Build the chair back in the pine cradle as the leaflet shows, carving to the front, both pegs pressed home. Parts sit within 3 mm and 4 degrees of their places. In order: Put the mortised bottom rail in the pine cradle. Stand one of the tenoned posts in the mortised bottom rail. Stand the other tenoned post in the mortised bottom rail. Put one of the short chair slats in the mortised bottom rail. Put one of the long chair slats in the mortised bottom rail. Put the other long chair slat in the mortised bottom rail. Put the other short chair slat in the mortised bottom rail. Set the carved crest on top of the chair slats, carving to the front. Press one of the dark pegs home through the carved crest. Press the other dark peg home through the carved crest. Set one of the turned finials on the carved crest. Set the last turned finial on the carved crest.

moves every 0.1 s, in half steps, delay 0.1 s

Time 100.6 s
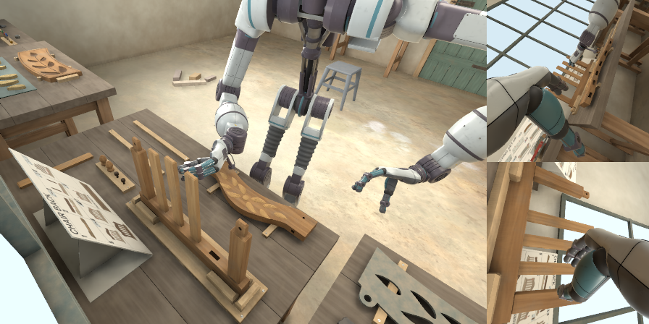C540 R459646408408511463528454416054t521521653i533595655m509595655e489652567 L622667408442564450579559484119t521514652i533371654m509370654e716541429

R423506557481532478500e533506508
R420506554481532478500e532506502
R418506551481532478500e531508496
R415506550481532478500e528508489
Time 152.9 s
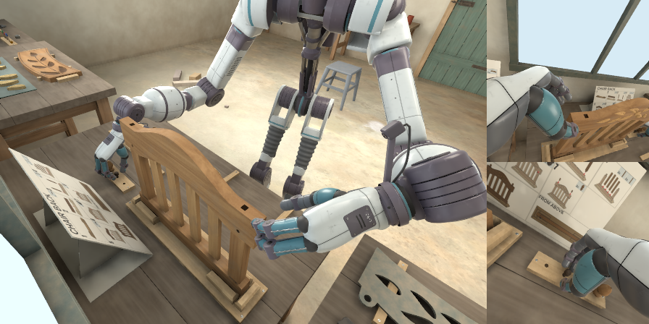C540 R388682438500600500434500425023t521536653i534579655m509579655e467646552 L519595324443565550565499576056t521480654i533404655m509404654e629615395

Rt500503501i500494500m500494500
Rt500504500i500494500m500494500
Rt500504500i500494500m500494500
Rt500506500i500494500m500494500
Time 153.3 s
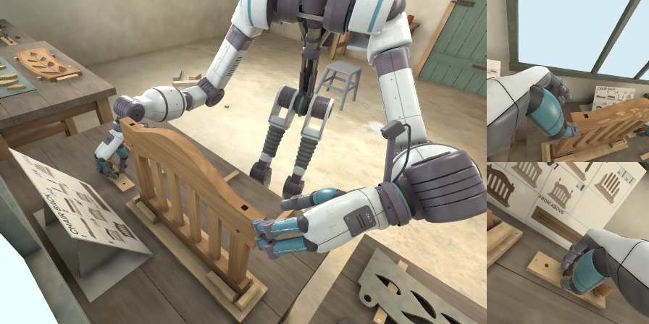C540 R388682438500600500434500425012t521540654i534572655m509571655e467646552 L519595324443565550565499576056t521480654i533404655m509404654e629615395

Rt500501500i499498500m500498500
Rt500504499i499498499m500498498
Rt501508497i499497498m499497497
Rt501510497i499496498m499496497
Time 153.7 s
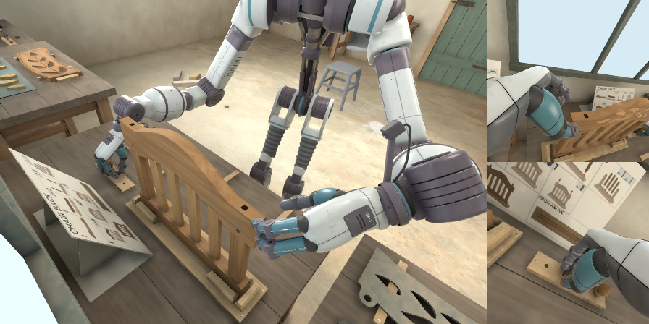C540 R388682438500600500434500425008t521541654i534570655m509568655e467646552 L519595324443565550565499576056t521480654i533404655m509404654e629615395

R500496500t501510497i499495498m499495498
R500488500t500507498m500496499
R500478500t500505499m500498500
R500470500
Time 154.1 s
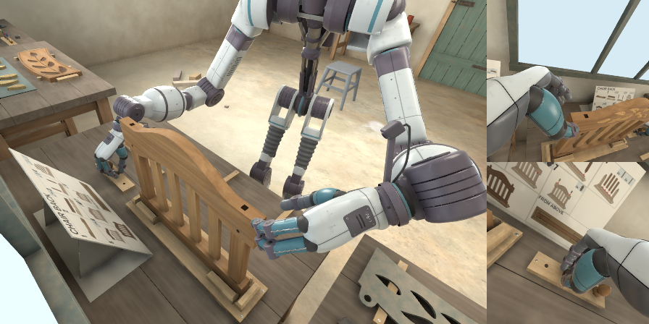C540 R388681438500600500434500425005t522543653i534570655m508567654e466646552 L519595324443565550565499576056t521480654i533404655m509404654e629615395

R500464500
R500458500
R500460500
R497468499
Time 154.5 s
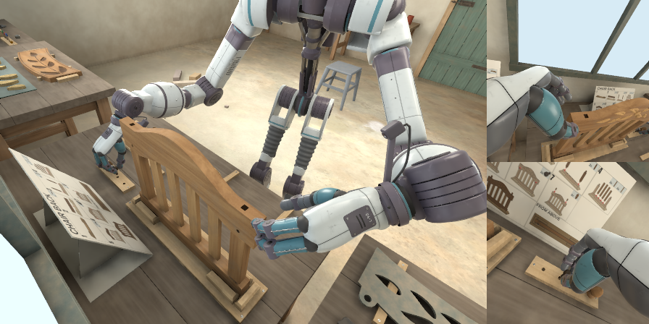C540 R388675438500600500434500425006t521543653i534570655m509567654e465645552 L519595324443565550565499576056t521480654i533404655m509404654e629615395

R500482500
hold
R502498499
R500500500
